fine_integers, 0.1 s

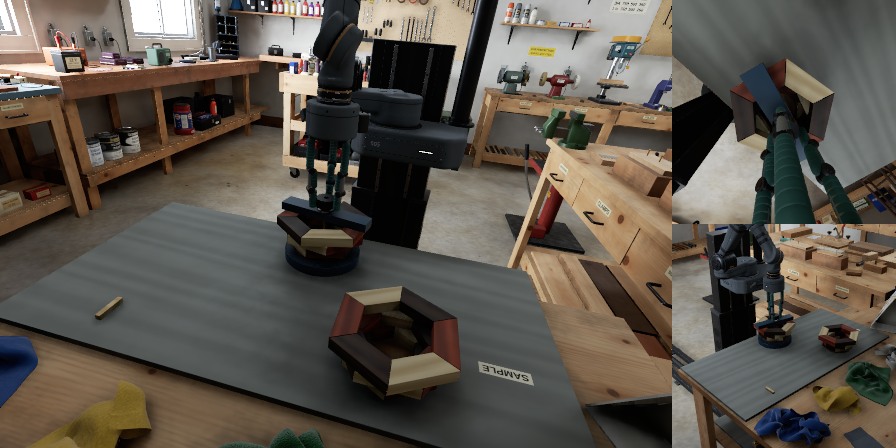R 409 -62 153, 0 0 -100, 99 15 0, 42. Base. Camera 1058 161 459, -85 -26 -47, -33 94 8
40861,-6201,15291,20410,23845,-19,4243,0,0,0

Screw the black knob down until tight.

40849,-6197,15212,25415,18424,-29,3356,-1,-1,0
